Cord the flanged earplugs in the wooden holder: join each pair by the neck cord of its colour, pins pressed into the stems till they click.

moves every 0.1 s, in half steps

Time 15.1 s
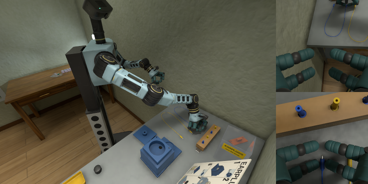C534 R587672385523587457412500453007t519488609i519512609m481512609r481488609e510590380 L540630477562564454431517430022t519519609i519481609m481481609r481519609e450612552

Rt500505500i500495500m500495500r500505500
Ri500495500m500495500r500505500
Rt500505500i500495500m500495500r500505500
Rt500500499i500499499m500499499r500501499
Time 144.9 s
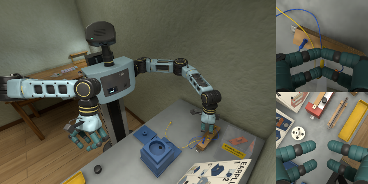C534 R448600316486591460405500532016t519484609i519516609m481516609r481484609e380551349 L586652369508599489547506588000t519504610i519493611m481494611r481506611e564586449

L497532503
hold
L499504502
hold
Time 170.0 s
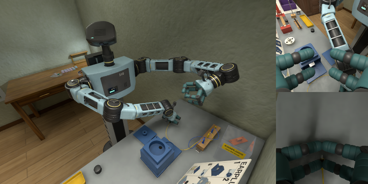C534 R548668410531587538578500437000t519494609i519507608m481508609r481493608e461600366 L547591370412546488486500599022t519519609i519481609m481481609r481519609e561580444

R497456500
R494440501
R493422497m500498499
R489408491
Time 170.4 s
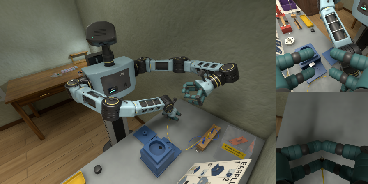C534 R548658410531587538578500437000t519494609i519507608m481507609r481493608e460595364 L547591370412546488486500599022t519519609i519481609m481481609r481519609e561580444

R487400484
R482396478
R479396472
R477398471500502500500
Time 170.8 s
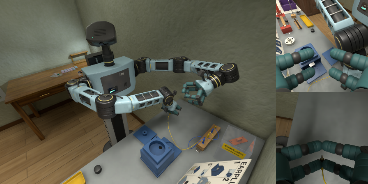C534 R545642406531587537578499437000t519494609i519507608m481507609r481493608e457587359 L547591370412546488486500599022t519519609i519481609m481481609r481519609e561580444

R477412471499512502500
R479428472497522503500
R482446475496534505500
R482458478497542507500
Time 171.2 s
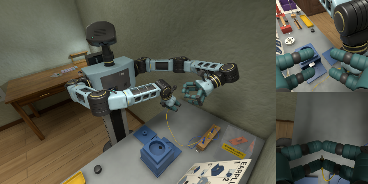C534 R543631402534588532569499428000t519494609i519507608m481507609r481493608e453578355 L547591370412546488486500599022t519519609i519481609m481481609r481519609e561580444

R482466478497548507500e484446497
R482470478497548507500
R480472476495550506500
R476474476497550507500
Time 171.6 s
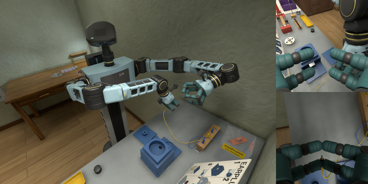C534 R540626398538590520547500412000t519494609i519507608m481507609r481493608e450570355 L547591370412546488486500599022t519519609i519481609m481481609r481519609e561580444

R473476476497550507500
R472478477497550507500
R472480475497550510500
R470482473498550509500
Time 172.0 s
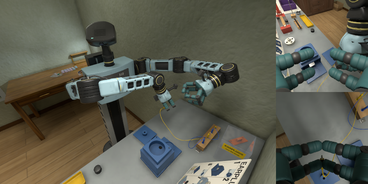C534 R536623393538592508520500402000t519494609i519507608m481507609r481493608e447562355 L547591370412546488486500599022t519519609i519481609m481481609r481519609e561580444

R467484474498550509500
R466486475498550509500
R465486477500550510500i500498499
R463488475501550508500
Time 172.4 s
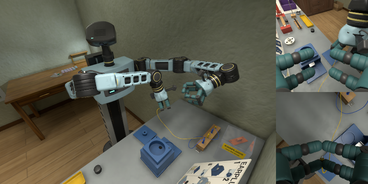C534 R531621389534594498492500400000t519494609i519507608m481507609r481493608e445557356 L547591370412546488486500599022t519519609i519481609m481481609r481519609e561580444

R463488475501550508500
R462488474501550508500e487470510
R462488474501550508500
R460490476502550510500
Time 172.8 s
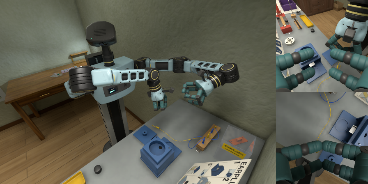C534 R525619385528595490465500406000t519494609i519507608m481507608r481493608e442552358 L547591370412546488486500599022t519519609i519481609m481481609r481519609e561580444

R460490476504550508500
R459490477504550508500
R458488476504550508500
R458488476504550508500
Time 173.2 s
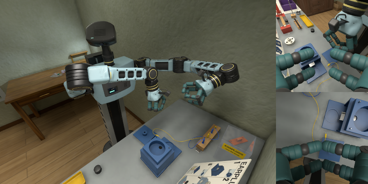C534 R519618380520597485440500420000t519494609i519507608m481507608r481493608e440549358 L547591370412546488486500599022t519519609i519481609m481481609r481519609e561580444

R458488476505550507500
R458490479505550507500
R458490479506550505500
R456490478508550506500
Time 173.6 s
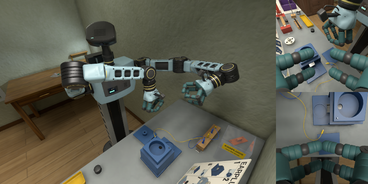C534 R513616377513598484420500439000t519494609i519507608m481507608r481493608e436546358 L547591370412546488486500599022t519519609i519481609m481481609r481519609e561580444

R455490479508550506500
R455488479508550506500
R457488480506550505500e476484498
R457490480507550503500
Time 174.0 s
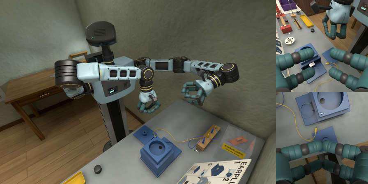C534 R506615373506599485407500464000t519494609i519507608m481507608r481493608e432544356 L547591370412546488486500599022t519519609i519481609m481481609r481519609e561580444

R457490480507550503500
R457490480507550503500
R458490479509550502500
R462492477509550502500
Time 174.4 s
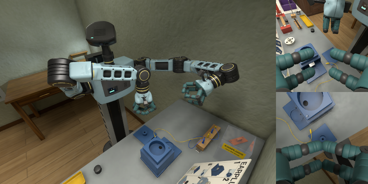C534 R499613370501599489400500491000t519494609i519507608m481507608r481493608e427542355 L547591370412546488486500599022t519519609i519481609m481481609r481519609e561580444

R476498476507550501500
R492504478507550501500
R508510483508548499500
R517514488508550499500
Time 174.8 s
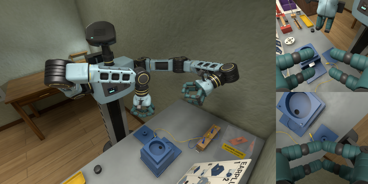C534 R498614367499600494402500519000t519494609i519507608m481507608r481493608e425543354 L547591370412546488486500599022t519519609i519481609m481481609r481519609e561580444

R522516495507550498500e525506507
R524514499507550498500e525504510
R526514500508550496500
R526514503507550495500
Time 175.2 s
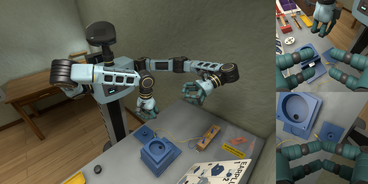C534 R503616366498600498411499545000t519494609i519507608m481507608r481493608e429543356 L547591370412546488486500599022t519519609i519481609m481481609r481519609e561580444

R526514503507550495500
R527514504507550495500
R527514504505550494500
R527516504506550492500
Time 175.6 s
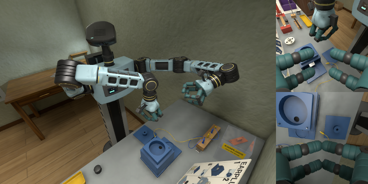C534 R508619367501600502427499568000t519494609i519507608m481507608r481493608e433545357 L547591370412546488486500599022t519519609i519481609m481481609r481519609e561580444

R527516504506550492500
R529514505506548492500 L496502502
R529514505503548493500 L492516504
R529514505503550493500 L489534507
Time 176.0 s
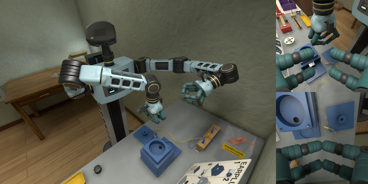C534 R513622368506600504448499586000t519494609i519507608m481507608r481493608e436545358 L547592370412546488486500599022t519519609i519481609m481481609r481519609e562580445

R531514507502550491500 L482560509
R531514507502550491500 L476578511
R528512507502544491500 L461588510
R523510506502538491500 L448582507
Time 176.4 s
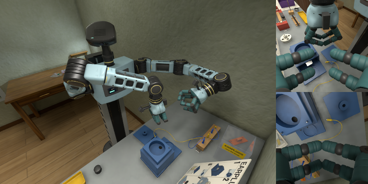C534 R518624369511599503473500596000t519494609i519507608m481507608r481493608e439545361 L543605371412546488486500599022t519519609i519481609m481481609r481519609e564586449

R517508504502530494500 L442566502
R512506502501524496500e513498513 L444544499
Re510498510 L460524499
hold
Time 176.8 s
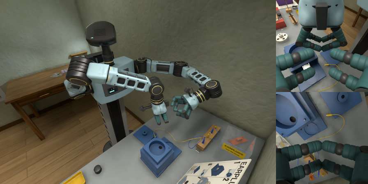C534 R521625369513599502485500599000t519494609i519507608m481507608r481493608e441545363 L535612371412546488486500599022t519519609i519481609m481481609r481519609e565590452

hold
hold
hold
R496484499 L496486499
R493468497 L491470498500500497500
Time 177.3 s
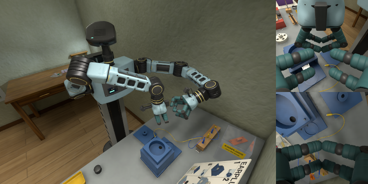C534 R521625369513599502485500599000t519494609i519507608m481507608r481493608e441545363 L535612371412546488486500599022t519519609i519481609m481481609r481519609e565590452

R482452488 L487450497502498491500
R465448477 L481436495504496483500
R441464458500498503500 L477426494506494474500
R422488444498492509500 L475420493508492465500
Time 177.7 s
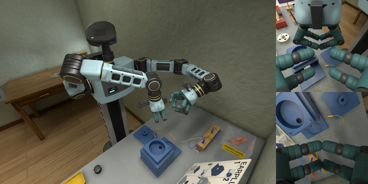C534 R516618366513599502485500599000t519494609i519507608m481507608r481493608e435541361 L533603370416553487485499599022t519519609i519481609m481481609r481519609e565586452

R417506438496484517500 L475420493507492459500
R420514440494476526500 L478424492508490455500
R427516444492470532500 L479426494508490455500
R432518448491466537500 L481428495508490455500
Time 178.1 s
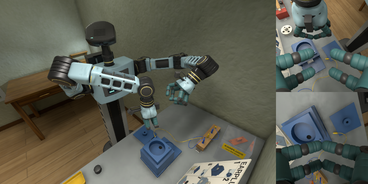C534 R504619356502600500474500597000t519494609i519507608m481507608r481493608e429542357 L530592369432572487480499598022t519519609i519481609m481481609r481519609e563575449

R432518448487466538500e507520485 L479424494510490456500
R432518448485466537500e507520485 L479422494510490456500
R432516448484466536500e503520484 L478420492509492461500
R433516449482466535500e501522480 L479422494505492468500
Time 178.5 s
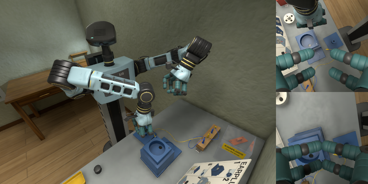C534 R493622347483598492457500590000t519494609i519507608m481507608r481493608e429544355 L528580368451586488474499597022t519519609i519481609m481481609r481519609e557563444

R441516452482470532500e500520484 L483432496504496480500
R450514460483474527500e498520483 L486446499502498488500
R461510469485478521500e498518486 L490466500
R470508476489484517500e497516487
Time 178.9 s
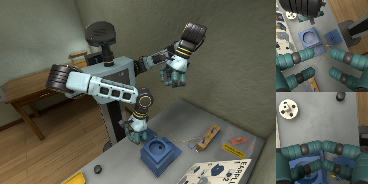C534 R484624339471593480443500582000t519494609i519507608m481507608r481493608e428547352 L526570367459591489472500596022t519519609i519481609m481481609r481519609e552557441

R480504486492490509500e499510492
R489502494
hold
hold
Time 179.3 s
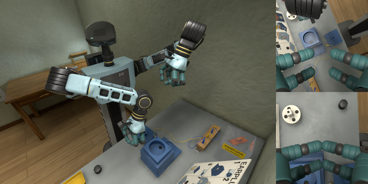C534 R482625337468592476440500580000t519494609i519507608m481507608r481493608e427548351 L525570367459591489473500596022t519519609i519481609m481481609r481519609e551556440

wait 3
L500498503
hold
R500500503
hold
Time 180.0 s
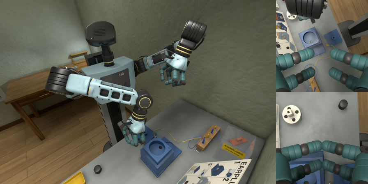C534 R482625337468591476440500580000t519494609i519507608m481507608r481493608e427548351 L526570367459591488473500596022t519519609i519481609m481481609r481519609e552556441

hold
hold
hold
B499500503
B498499512
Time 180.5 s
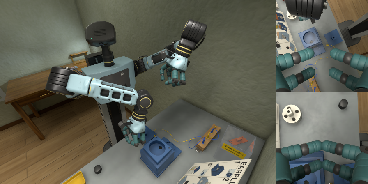C534 R483625338468591476440500580000t519494609i519507608m481507608r481493608e428548351 L526570367459591488472500596022t519519609i519481609m481481609r481519609e551556441

L497500503 B496498526
R497498503 B494497539
B492496550
B491495560
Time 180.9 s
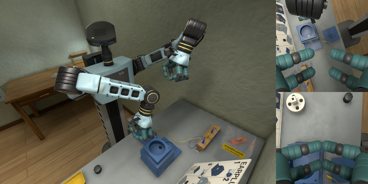C534 R492625344471591472431500573000t519494609i519507608m481507608r481493608e436548351 L532570378461591484462500592022t519519609i519481609m481481609r481519609e549556455

B489495567
B489495571
B489494573
B489494573
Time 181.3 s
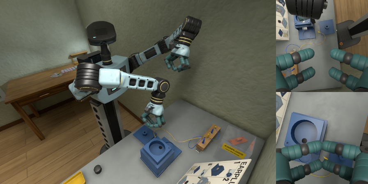C534 R509625360477591466417500556000t519494609i519507608m481507608r481493608e453548355 L541570402465591476443500582022t519519609i519481609m481481609r481519609e541556480

B489495570
B490495563
B491496555
B493497545
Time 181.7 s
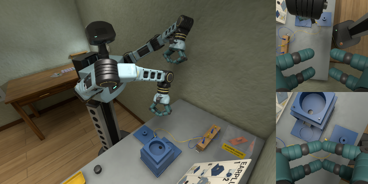C534 R521625377484591463408500539000t519494609i519507608m481507608r481493608e467548361 L544570425471591470428500569022t519519609i519481609m481481609r481519609e529556501

B495498533
B497498519
hold
hold
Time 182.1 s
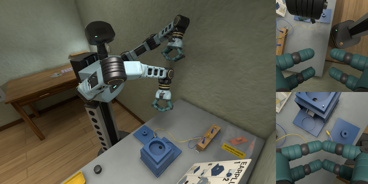C534 R524625384487591462405500533000t519494609i519507608m481507608r481493608e472548364 L544570432473591468424500564022t519519609i519481609m481481609r481519609e524556508

hold
hold
hold
R499514502500498500500
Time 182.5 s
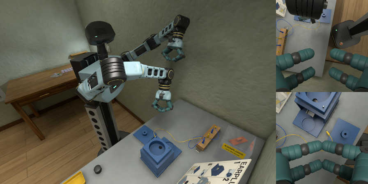C534 R524625383487591462406500533000t519494609i519507608m481507608r481493608e471548364 L544570432473591468424500565022t519519609i519481609m481481609r481519609e524556507

R500530500497494500500
R502556501496490502500
R503576503494488501500
R505600504493484502500e540558504
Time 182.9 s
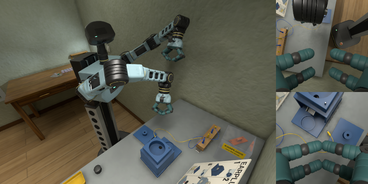C534 R525632383488591460404500529000t519494609i519507608m481507608r481493608e474551365 L544570432473591468424500565022t519519609i519481609m481481609r481519609e524556507

R506620505492480501500e546576504
R506632505492478501500e548596501
R506636505492476501500e543596507
R505626504493482499500e534596502
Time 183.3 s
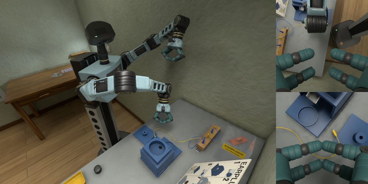C534 R526652384491588454402499518000t519494609i519507608m481507608r481493608e482564366 L544570432473591468424500565022t519519609i519481609m481481609r481519609e524556507

R500610503496488499500e526586503
R497586503e517570501
R497564500e510556498
R497538500500498497500e505538497
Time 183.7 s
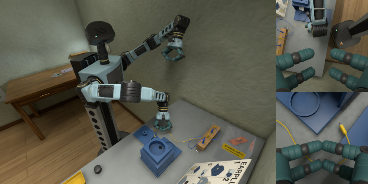C534 R527668384493587452401499513000t519494609i519507608m481507608r481493608e485577366 L544570432473591468424500565022t519519609i519481609m481481609r481519609e524556507

R497520500e503524497
Re500510497
hold
hold
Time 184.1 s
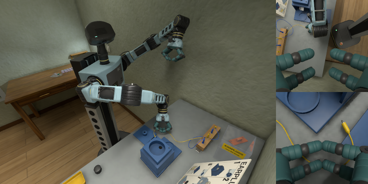C534 R527670384494587452401500513000t519494609i519507608m481507608r481493608e485579366 L544570432473591468424500565022t519519609i519481609m481481609r481519609e524556507

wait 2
R498502499
R498506499
R498510499
R499512502
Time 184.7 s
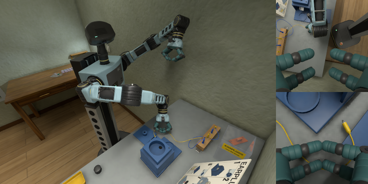C534 R527671384494587452401500513000t519494609i519507608m481507608r481493608e486580366 L544570432473591468424500565022t519519609i519481609m481481609r481519609e524556507

R499512502
R499510502
R497498500
hold
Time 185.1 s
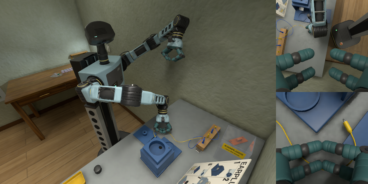C534 R527672384494588452401500513000t519494609i519507608m481506607r481493607e486580366 L544570432473591468424500565022t519519609i519481609m481481609r481519609e524556507

hold
Rm500499500
hold
hold
R505498517
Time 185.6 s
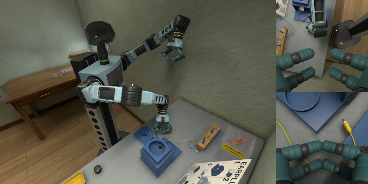C534 R527672384494587452401500513000t519494609i519507608m481507608r481493608e486580366 L544570432473591468424500565022t519519609i519481609m481481609r481519609e524556507

R514498534
R520500552
R522500562t500502499i500497499m500498499r500503499
R524500566t500503498i500496497m500496498r500504498
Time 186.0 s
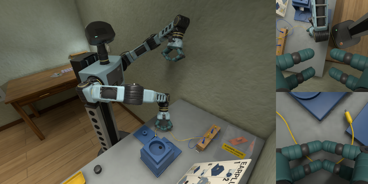C534 R530672391494587452401500513000t519494609i519507608m481507608r481493608e488582371 L544570432473591468424500565022t519519609i519481609m481481609r481519609e524556507

R526498567
R522500559i500496497
R518498551
R511500537
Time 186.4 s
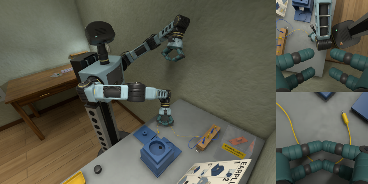C534 R534672401494587452401500513000t519494608i519506608m481506608r481494608e490585380 L544570432473591468424500565022t519519609i519481609m481481609r481519609e524556507

R506498525
R502488510
R499474502
R498454496
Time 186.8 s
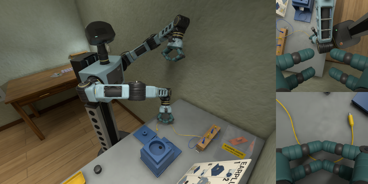C534 R535670403494587452401500513000t519494608i519506608m481506608r481494608e491585382 L544570432473591468424500565022t519519609i519481609m481481609r481519609e524556507

R497442497
R497452497
hold
Rt500501499i500498499m500499499r500501499
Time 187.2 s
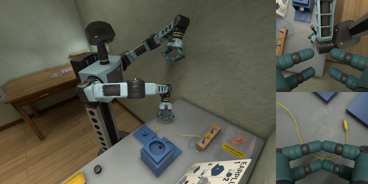C534 R535663403494587452401501513000t519494608i519506608m481506608r481494608e490581380 L544570432473591468424500565022t519519609i519481609m481481609r481519609e524556507

Ri500499499
R497498500t500500499
R497498500m500499499
Ri500499499r500501499
R493496499t500497500i500502500m500502500r500498500
R490492497500502500500t500492501i500508501m500508501r500492501
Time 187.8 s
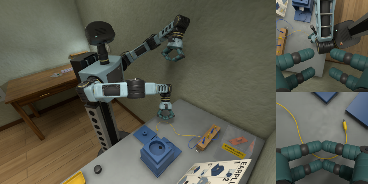C534 R535663403494587452401500513000t519493608i519507608m481507608r481493608e490580380 L544570432473591468424500565022t519519609i519481609m481481609r481519609e524556507

R481488495500504500500t500489501i500511501m500511501r500489501
R475484493500506500500t500491501i500510501r500490501
R468480492500510500500m500506500
R462476490500512500500
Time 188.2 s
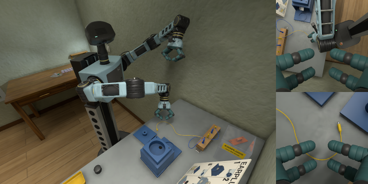C534 R531660402493587452401501516019t519482609i519517609m481517609r481483609e489578378 L544570432473591468424500565022t519519609i519481609m481481609r481519609e524556507

R459474490500514500500r500499500
R459472490502514501500
R462474490500514503500
R466478491500512503500
